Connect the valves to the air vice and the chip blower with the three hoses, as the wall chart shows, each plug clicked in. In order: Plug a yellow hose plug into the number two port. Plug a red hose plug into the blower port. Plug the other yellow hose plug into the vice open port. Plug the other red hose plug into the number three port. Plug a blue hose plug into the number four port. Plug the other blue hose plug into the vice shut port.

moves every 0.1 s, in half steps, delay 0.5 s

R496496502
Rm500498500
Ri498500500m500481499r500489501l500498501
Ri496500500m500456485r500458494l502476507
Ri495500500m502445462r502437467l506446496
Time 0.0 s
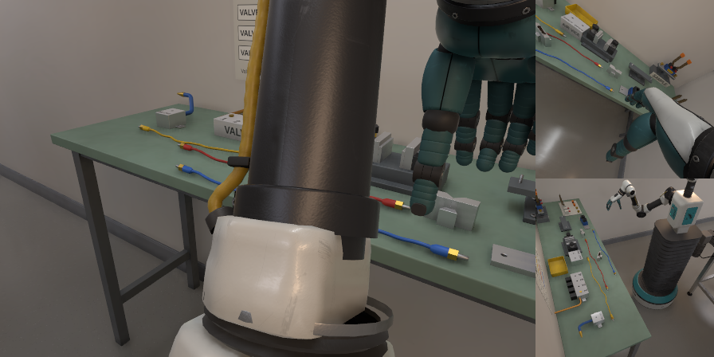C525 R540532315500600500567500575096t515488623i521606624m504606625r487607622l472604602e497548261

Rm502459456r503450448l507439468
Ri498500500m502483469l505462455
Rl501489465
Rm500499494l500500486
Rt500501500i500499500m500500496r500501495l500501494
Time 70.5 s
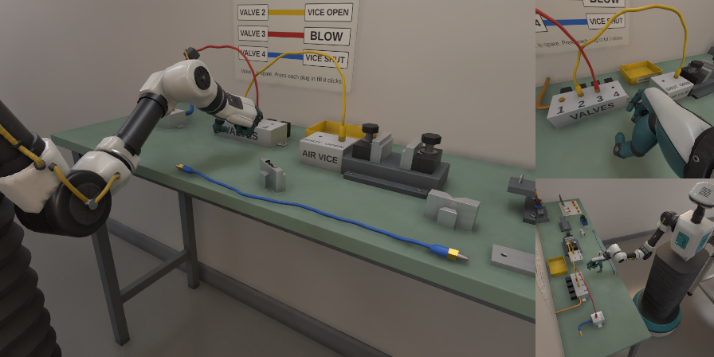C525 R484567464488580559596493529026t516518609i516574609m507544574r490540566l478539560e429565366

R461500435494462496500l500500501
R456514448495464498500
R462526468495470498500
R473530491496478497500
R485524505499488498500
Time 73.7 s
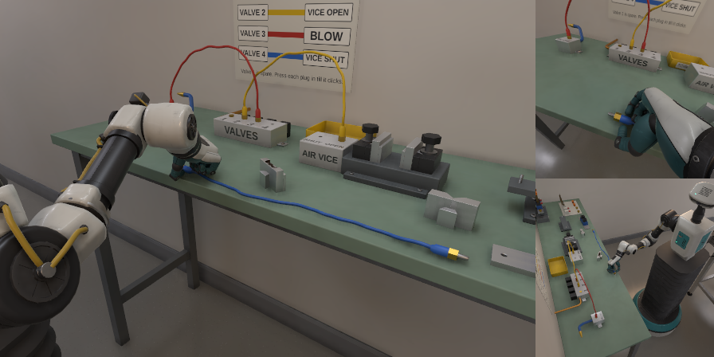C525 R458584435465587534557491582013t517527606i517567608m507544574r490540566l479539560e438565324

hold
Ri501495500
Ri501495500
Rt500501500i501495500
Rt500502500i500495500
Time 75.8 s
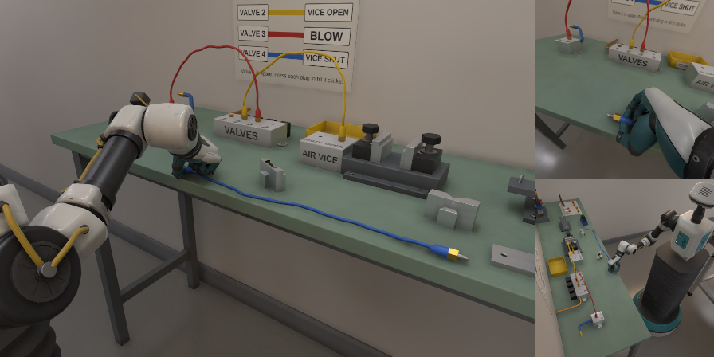C525 R458583435464587534557491582001t518534606i518557608m507544566r490541558l479540553e438565324

R459390565505466460500
R456396569506464459500
R465404573508462458500r500501500
R480418572508462458500
R517466556510464457500
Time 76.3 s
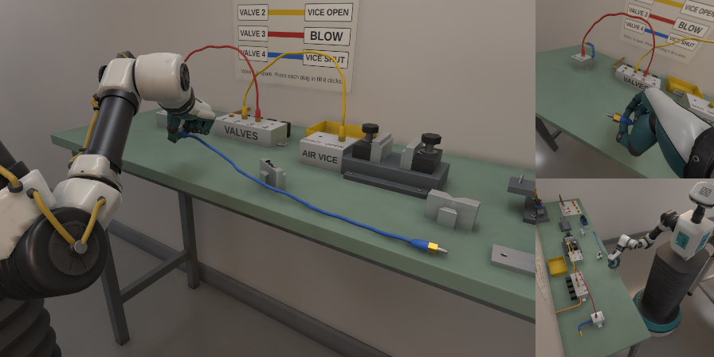C525 R456562441473591532544482588002t518534606i518557608m507545563r490542556l478542551e441565335

R554518536511464454500t502517490i503482488
R575560512513466454500t502519488i503481486
R575574494513468455500t503521487i504479485
R574578488513470454500
R575572494513470454500
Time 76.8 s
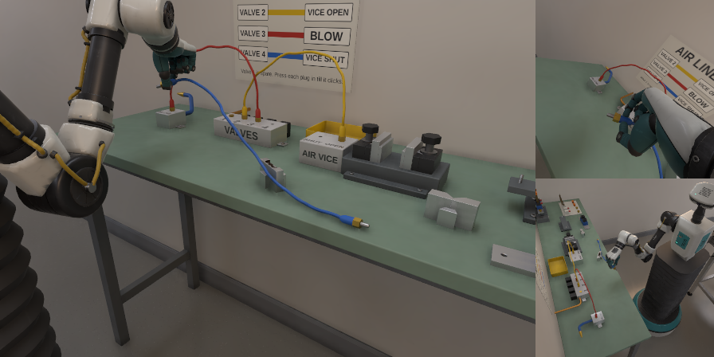C525 R449539460497594533504467594002t518534606i520557609m507545562r490543556l478542551e425562375

R583558505514472453500
R590534520513474451500
R588498537513474451500
R578462553513474451500
R563434563513476451500
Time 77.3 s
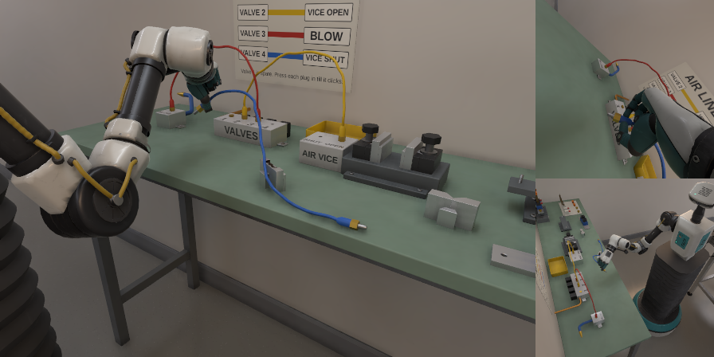C525 R469555462524586545463466586002t518534606i518557609m507545562r490543556l478542551e442562360

R552420568513476451500
R547420573513478455500
R548432574514480462500
R539472561510488475500
R526508538
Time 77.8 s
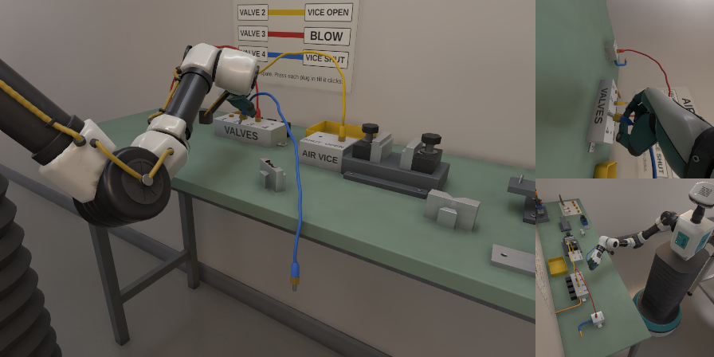C525 R492556472544565562432480570002t518534606i518557609m507545562r490543556l478542551e455555358

R508518516
hold
R496498497
hold
hold
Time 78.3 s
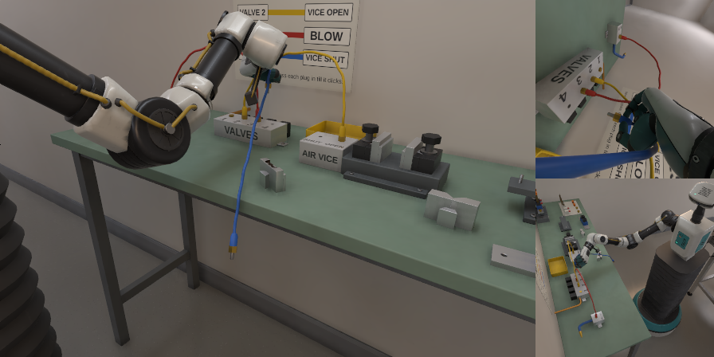C525 R505542490551543575418497557002t518534606i518557609m507545562r490543556l478542551e458543378

hold
hold
R498494496
hold
hold
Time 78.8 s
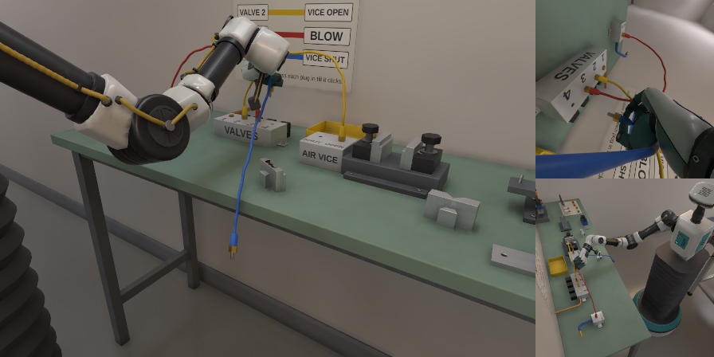C525 R506544491551543575418497557002t518534606i518557609m507545562r490543556l478542551e458542380

hold
hold
hold
hold
hold
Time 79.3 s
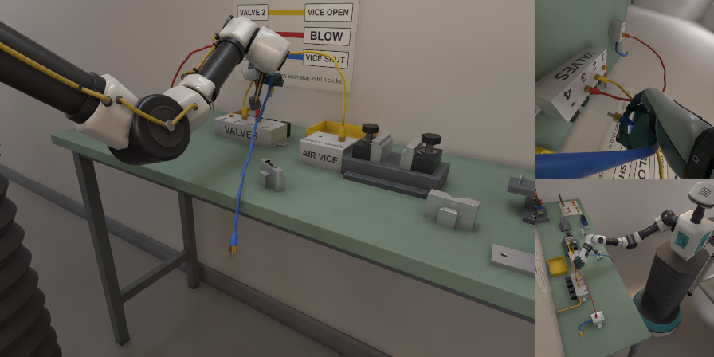C525 R506544491551543575418497557002t518534606i518557609m507545562r490543556l478542551e458542379

hold
hold
R498518501499496498500
R500542500500492496500
R503558501501492493500
